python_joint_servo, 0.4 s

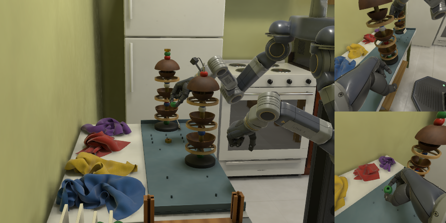R joints 30 44 -65 109 -2 -100 108, 548 -140 200, 49 30 -82, 52 -85 0, 12, tips 15 29 124, 15 66 125, 7 45 63, -10 42 56, -22 42 51. L joints 85 37 -71 108 81 -97 -22, 354 217 140, -29 -31 -91, -72 70 0, 19, tips 15 -23 125, 16 -71 125, 6 -43 74, -10 -40 66, -22 -39 60. Torso joints 622. Base. Camera 747 1347 601, -11 -95 -28, -99 11 1
right.servo_j([0.531, 0.759, -1.142, 1.898, -0.034, -1.752, 1.882])
right.gripper.move(0.012)
right.move_thumb(0.015, 0.029, 0.124)
right.move_index(0.015, 0.066, 0.125)
right.move_middle(0.007, 0.045, 0.063)
right.move_ring(-0.010, 0.042, 0.056)
right.move_little(-0.022, 0.042, 0.051)
left.servo_j([1.484, 0.648, -1.244, 1.882, 1.411, -1.690, -0.392])
left.gripper.move(0.019)
left.move_thumb(0.015, -0.023, 0.125)
left.move_index(0.016, -0.071, 0.125)
left.move_middle(0.006, -0.043, 0.074)
left.move_ring(-0.010, -0.040, 0.066)
left.move_little(-0.022, -0.039, 0.060)
torso.move(0.622)
base.move(0.000, 0.000, 0.000)

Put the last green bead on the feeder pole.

right.servo_j([0.510, 0.898, -1.024, 1.981, 0.244, -1.734, 1.669])
right.gripper.move(0.000)
right.move_thumb(0.016, 0.043, 0.120)
right.move_index(0.017, 0.052, 0.121)
right.move_ring(-0.011, 0.042, 0.057)
right.move_little(-0.021, 0.041, 0.051)
left.move_index(0.015, -0.071, 0.125)
left.move_little(-0.021, -0.039, 0.060)
